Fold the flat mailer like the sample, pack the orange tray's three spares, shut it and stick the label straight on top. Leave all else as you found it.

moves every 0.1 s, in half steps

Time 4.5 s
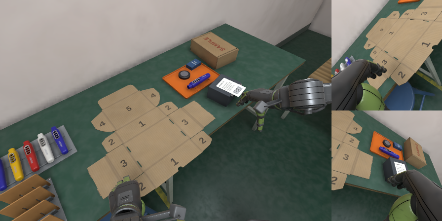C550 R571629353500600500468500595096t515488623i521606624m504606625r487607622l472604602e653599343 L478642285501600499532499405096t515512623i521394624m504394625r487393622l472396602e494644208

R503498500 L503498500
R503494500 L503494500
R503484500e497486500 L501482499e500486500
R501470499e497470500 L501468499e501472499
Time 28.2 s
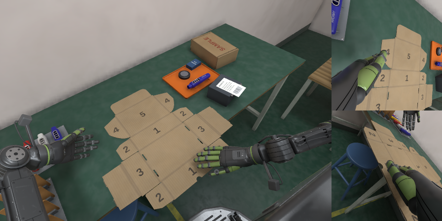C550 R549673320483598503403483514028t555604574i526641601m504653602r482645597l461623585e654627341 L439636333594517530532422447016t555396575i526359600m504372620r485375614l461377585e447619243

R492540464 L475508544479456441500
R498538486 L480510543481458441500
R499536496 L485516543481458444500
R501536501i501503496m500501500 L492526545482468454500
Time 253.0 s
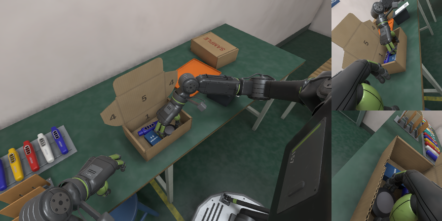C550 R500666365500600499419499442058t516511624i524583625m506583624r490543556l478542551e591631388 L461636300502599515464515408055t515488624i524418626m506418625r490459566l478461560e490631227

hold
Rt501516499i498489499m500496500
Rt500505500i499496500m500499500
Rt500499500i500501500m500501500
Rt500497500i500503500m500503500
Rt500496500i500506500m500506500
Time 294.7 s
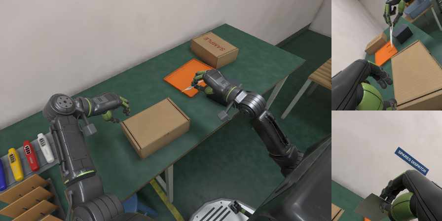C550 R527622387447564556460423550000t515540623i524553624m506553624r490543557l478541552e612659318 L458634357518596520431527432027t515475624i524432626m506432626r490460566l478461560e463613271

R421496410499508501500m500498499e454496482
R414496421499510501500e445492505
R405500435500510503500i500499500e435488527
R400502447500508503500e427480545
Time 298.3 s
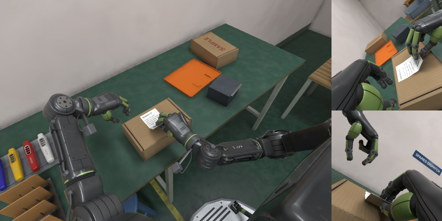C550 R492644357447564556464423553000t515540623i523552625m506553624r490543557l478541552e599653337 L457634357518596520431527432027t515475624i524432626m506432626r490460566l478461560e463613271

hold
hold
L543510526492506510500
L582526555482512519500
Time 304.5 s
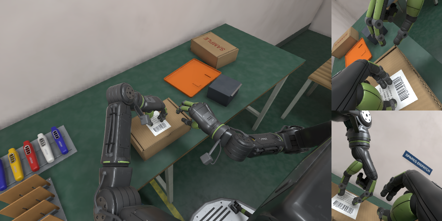C550 R513633358446564555464423553020t515529625i523564625m506564625r491540566l478539559e614653341 L488647361498600500420499440028t515475625i524432625m506432626r490460566l479461560e471620277

L523510471
L513518485
L506516495
hold
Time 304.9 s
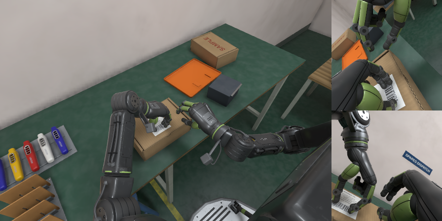C550 R513632358446564555464423553020t515529625i523564625m506564625r491540566l478539559e614653341 L492650356498600501420499440028t515475625i524432625m506432625r490460566l479461560e471623273

L500506497t501499499
hold
Lm501499500
hold
R503496500t500494500i500506500m500507500 L499500496t500507500i500493500m501492500
R510490502t500482500i500518500m500519500 L492474491500500500500t500519501i500478500m500477500
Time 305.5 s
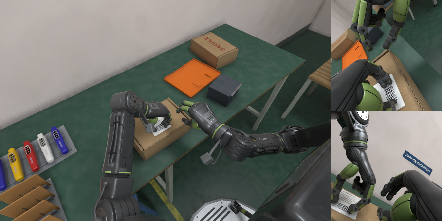C550 R513632358446564555464423553026t515526625i523568625m506567625r491540566l478539559e614653341 L492649355499600500420499440034t515478624i523429625m507428625r490460566l479461560e471623273

R518484505t500476500i500524500m500524500 L480442484501496499500t500520500i500472499m500472499
R521482505 L453432467509486492500i500484500m500484500
R521482505 L430442450515478487500i500497500m500497500
R520482507 L414454438518476484500m500504500
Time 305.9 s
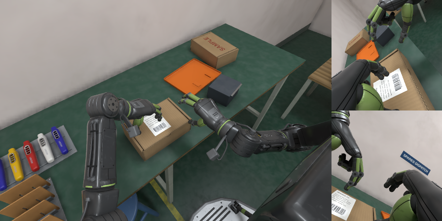C550 R517629359446564555464423553068t515505625i524589625m506588625r491540566l478539559e617652343 L482638349504600507426507433072t515495624i524408625m507407625r490460566l479461560e465620265

R520480507 L405458435518474484500i500503500
R522480507 L402458435518474484500
R520482507 L412460439516476485500
R513490505 L446474462509484492500
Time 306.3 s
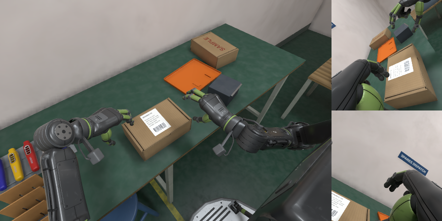C550 R521625361446563555464423553070t515504625i523589625m506589625r491540566l478539559e619652344 L460628335513596523444526422070t515496624i523411625m507411625r490460566l479461560e461620246

R507496502 L485490487
L503498500499500499500
L504498502
hold
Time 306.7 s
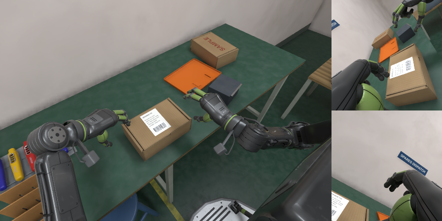C550 R521625361446563555464423553070t515504625i523589625m506589625r491540566l478539559e620651345 L460628335514596523445527421070t515496624i523411625m507411625r490460566l479461560e461620245

hold
hold
L504498502
L506498503
R504498499
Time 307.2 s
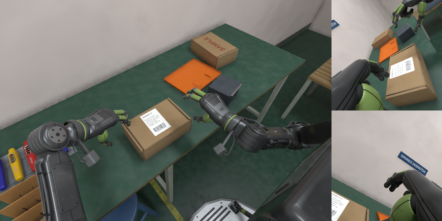C550 R521625361446563555464423553070t515504625i524589625m506589625r491540566l478539559e620651345 L460628335514596523444527421070t515496624i523411625m507411625r490460566l479461560e461620245

hold
hold
hold
hold
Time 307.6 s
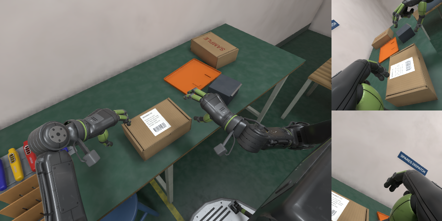C550 R522625361446563555464423553070t515504625i523589625m506589625r491540566l478539559e620652344 L460628335514596523444527421070t515496624i523411625m507411625r490460566l479461560e461620245

hold
hold
hold
hold
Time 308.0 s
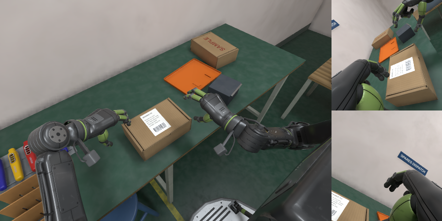C550 R521625361446563555464423553070t515504625i523589625m506589625r491540566l478539559e620652344 L460628335514596523444527421070t515496624i523411625m507411625r490460566l479461560e461620245

hold
hold
hold
hold
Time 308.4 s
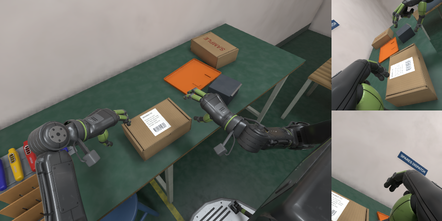C550 R522625361446563556464423553070t515504625i523589625m506589625r491540566l478539559e620652344 L460628335514596523444527421070t515496624i523411625m507411625r490460566l479461560e461620245

done
